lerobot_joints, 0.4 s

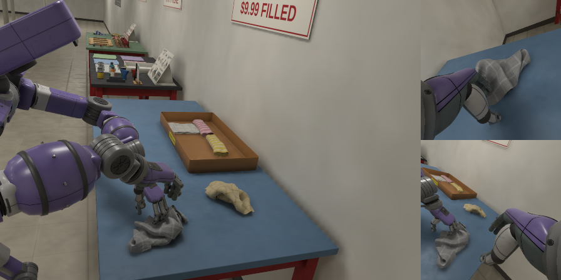R joints 86 90 -50 115 101 -48 3, 482 -312 242, 12 24 -96, 91 36 21, 57, tips 15 11 124, 21 83 125, 4 83 125, -12 84 122. L joints 101 19 -93 92 55 -52 33, 511 -78 19, -4 4 -100, -65 76 6, 54, tips 15 -13 124, 21 -81 125, 4 -81 125, -12 -82 121. Torso joints 402. Base. Camera 328 -1007 694, 34 86 -37, 94 -32 12
{"right_j1.pos": 86.0, "right_j2.pos": 90.4, "right_j3.pos": -49.7, "right_j4.pos": 115.3, "right_j5.pos": 101.0, "right_j6.pos": -47.6, "right_j7.pos": 3.2, "right_grip.pos": 59, "right_thumb_x.pos": 15.3, "right_thumb_y.pos": 10.9, "right_thumb_z.pos": 124.2, "right_index_x.pos": 20.7, "right_index_y.pos": 82.8, "right_index_z.pos": 125.3, "right_middle_x.pos": 3.9, "right_middle_y.pos": 83.1, "right_middle_z.pos": 125.1, "right_ring_x.pos": -12.5, "right_ring_y.pos": 84.3, "right_ring_z.pos": 121.9, "left_j1.pos": 100.7, "left_j2.pos": 19.3, "left_j3.pos": -93.1, "left_j4.pos": 92.3, "left_j5.pos": 55.2, "left_j6.pos": -52.3, "left_j7.pos": 32.6, "left_grip.pos": 56, "left_thumb_x.pos": 15.3, "left_thumb_y.pos": -12.5, "left_thumb_z.pos": 124.4, "left_index_x.pos": 21.0, "left_index_y.pos": -81.4, "left_index_z.pos": 125.3, "left_middle_x.pos": 4.1, "left_middle_y.pos": -81.2, "left_middle_z.pos": 125.3, "left_ring_x.pos": -12.3, "left_ring_y.pos": -82.1, "left_ring_z.pos": 121.4, "t1.pos": 401.7, "forward.pos": 0.0, "left.pos": 0.0, "turn_left.pos": 0.0}

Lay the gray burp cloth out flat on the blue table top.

{"right_j1.pos": 86.1, "right_j2.pos": 90.4, "right_j3.pos": -49.7, "right_j4.pos": 115.3, "right_j5.pos": 101.0, "right_j6.pos": -47.7, "right_j7.pos": 3.2, "right_grip.pos": 60, "right_thumb_x.pos": 15.4, "right_thumb_y.pos": 10.6, "right_thumb_z.pos": 124.2, "right_index_x.pos": 20.7, "right_index_y.pos": 83.0, "right_index_z.pos": 125.3, "right_middle_x.pos": 3.9, "right_middle_y.pos": 83.1, "right_middle_z.pos": 125.0, "right_ring_x.pos": -12.6, "right_ring_y.pos": 84.8, "right_ring_z.pos": 121.9, "left_j1.pos": 99.7, "left_j2.pos": 20.6, "left_j3.pos": -92.7, "left_j4.pos": 94.9, "left_j5.pos": 51.4, "left_j6.pos": -54.1, "left_j7.pos": 38.0, "left_grip.pos": 56, "left_thumb_x.pos": 15.4, "left_thumb_y.pos": -12.4, "left_thumb_z.pos": 124.3, "left_index_x.pos": 20.8, "left_index_y.pos": -81.9, "left_index_z.pos": 125.3, "left_middle_x.pos": 4.1, "left_middle_y.pos": -82.1, "left_middle_z.pos": 125.2, "left_ring_x.pos": -12.3, "left_ring_y.pos": -81.9, "left_ring_z.pos": 121.3, "t1.pos": 401.7, "forward.pos": 0.0, "left.pos": 0.2, "turn_left.pos": 0.0}
